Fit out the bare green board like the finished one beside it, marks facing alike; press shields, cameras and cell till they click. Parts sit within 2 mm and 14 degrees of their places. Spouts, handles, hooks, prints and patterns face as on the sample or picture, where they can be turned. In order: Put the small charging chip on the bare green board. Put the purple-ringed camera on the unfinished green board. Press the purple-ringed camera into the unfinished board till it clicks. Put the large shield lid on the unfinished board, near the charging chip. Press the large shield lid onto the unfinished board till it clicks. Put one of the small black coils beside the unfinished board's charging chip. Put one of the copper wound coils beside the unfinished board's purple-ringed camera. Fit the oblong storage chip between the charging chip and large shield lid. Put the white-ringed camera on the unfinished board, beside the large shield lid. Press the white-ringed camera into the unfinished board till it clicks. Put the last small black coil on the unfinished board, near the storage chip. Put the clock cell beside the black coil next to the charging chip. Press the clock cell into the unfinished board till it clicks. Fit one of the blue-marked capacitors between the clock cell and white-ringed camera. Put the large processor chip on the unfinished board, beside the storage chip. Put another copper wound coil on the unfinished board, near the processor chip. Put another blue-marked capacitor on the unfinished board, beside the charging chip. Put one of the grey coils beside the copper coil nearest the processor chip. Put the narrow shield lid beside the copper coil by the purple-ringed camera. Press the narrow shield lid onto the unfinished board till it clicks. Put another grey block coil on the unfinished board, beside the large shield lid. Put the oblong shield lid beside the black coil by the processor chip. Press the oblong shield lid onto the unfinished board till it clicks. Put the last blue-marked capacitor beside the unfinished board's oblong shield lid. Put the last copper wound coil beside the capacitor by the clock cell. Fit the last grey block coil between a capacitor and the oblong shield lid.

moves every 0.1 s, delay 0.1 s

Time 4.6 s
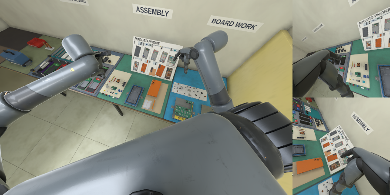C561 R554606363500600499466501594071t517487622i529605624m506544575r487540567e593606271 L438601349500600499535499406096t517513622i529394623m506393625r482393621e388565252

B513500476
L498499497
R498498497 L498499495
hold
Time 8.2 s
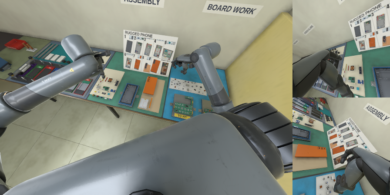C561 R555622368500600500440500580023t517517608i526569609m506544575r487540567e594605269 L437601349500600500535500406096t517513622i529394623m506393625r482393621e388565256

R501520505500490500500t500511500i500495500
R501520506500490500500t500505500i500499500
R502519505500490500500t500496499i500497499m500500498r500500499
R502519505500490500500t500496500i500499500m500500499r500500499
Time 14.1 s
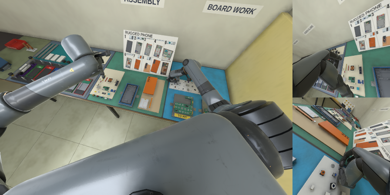C561 R556666378501600500405501533000t518535607i525556609m506544575r487540567e588603286 L437601349500600500535500406096t517513622i529394623m506393625r482393621e388565256

Rt500499500i500499500
R501499500500500501500t500502499i500497498m500500498r500500498
R501496500t501503498i500497497m500500497r500500497
R501492500t501505498i500496498
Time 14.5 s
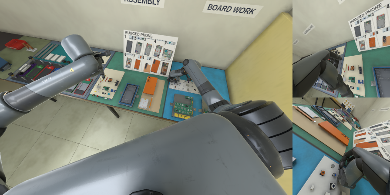C561 R556666378500600500405500533000t517535608i525554609m506544574r487540566e588603286 L437601349500600500535500406096t517513622i529394623m506393625r482393621e388565256

R500488499500501500500m500500497r500500497
R501484493500505500500m500500497r500500497
R504483485500510500500m500500497
R507487473500518500500i500495497m500500497r500500497
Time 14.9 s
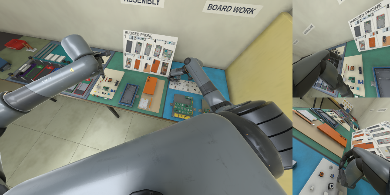C561 R557661377500600500407500536000t518535608i525554609m506544570r487540562e590603283 L437601349500600500535500406096t517513622i529394623m506393625r482393621e388565256

R509492462500526500500
R511495454500532500500m500500497r500500497
R512497450500535500500e490511424
R512499448500535500500e477509424
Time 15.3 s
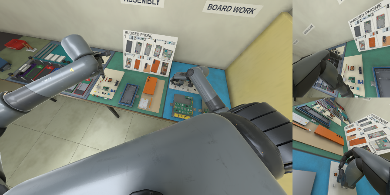C561 R560657362500600500425500567000t518535608i525554609m506544567r487540559e594607259 L437601349500600499535500406096t517513622i529394623m506393625r482393621e387565256

R512499448500536500500m500501498r500501499e465505427
R512500448499536499500e457500432
R512500448499536499500e460491436
R512500448499536499500r500502499e468481442
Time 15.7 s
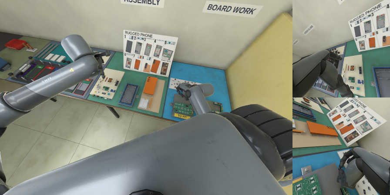C561 R565657339499600500470500595000t518535608i525554609m506545565r487541558e581609227 L437601349500600500535500406096t517513622i529394623m506393625r482393621e388565256

R511500449499535499500e470476448
R510501452500533499500e472474456
R508502458500529500500e478475465
R505503470500521500500e487481478
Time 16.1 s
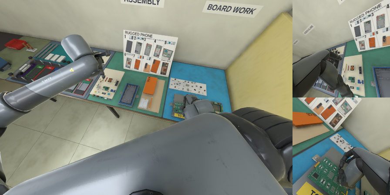C561 R570657317500600500522500597000t518535608i525554609m506545564r486543557e568599204 L437601349500600500535500406096t517513622i529394623m506393625r482393621e388565256

R504504481499514500500e495488487
R502503491499507500500e499494495
R500502497e500498498
hold
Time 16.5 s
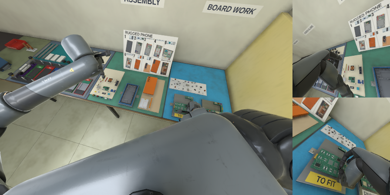C561 R572658308500600500544500590000t518535608i525554609m506545564r486543557e564593197 L437601349500600500535500406096t517513622i529394623m506393625r482393621e388565256

hold
R499503500500496500500e510498500
R497506500500493501500e519495500
R497509499500494501500e518495500
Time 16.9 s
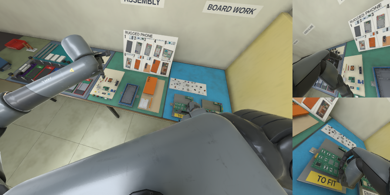C561 R571659308500600500543500591000t518535608i525554609m506545564r486543557e566593197 L438601349500600500535500406096t517513622i529394623m506393625r482393621e388565256

R499510500e514498501
R499508500501499500500e511499502
R499505500e510498502
R499504500e509499502
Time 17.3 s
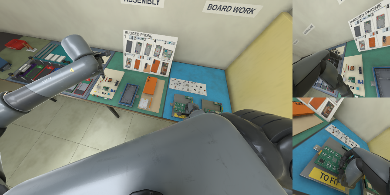C561 R570662308499600500537500593000t518535608i525554609m506545564r486543557e572591198 L437601349500600500535500406096t517513622i529394623m506393625r482393621e388565256

Rt500504498i500497498e508499503
R500501500t500501499i500499499
Rt500499500i500501500
Rt500498500
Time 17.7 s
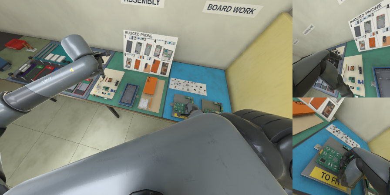C561 R570664308499600501537500593000t517535608i525555609m506545564r486543557e575591198 L437601349500600500535500406096t517513622i529394623m506393625r482393621e388565256

Rt500497500i500503500
Rt500496500i500503500
Rt500496500i500504500
hold
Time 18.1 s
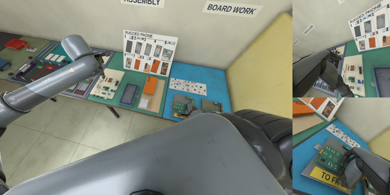C561 R570664308499600501537500593002t517532607i525557609m506545564r486543557e575591198 L437601349500600500535500406096t517513622i529394623m506393625r482393621e388565256

Rt500497501
Rt500499501
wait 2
R500498500e504499501
R500496500500501499500e508498501
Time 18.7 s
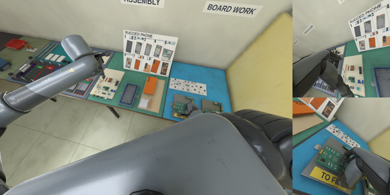C561 R570663308499600500537500593005t517530608i525559609m506545564r486543557e575591198 L437601349500600500535500406096t517513622i529394623m506393625r482393621e388565256

R500494501t500501500i500501500m500499503r500499503e510497501
R500492501t500502500m500499506r500499505e510496502
R502491506500501500500m500499507r500499505e507501505
R504492514500504500500m500500506r500499505e503510511
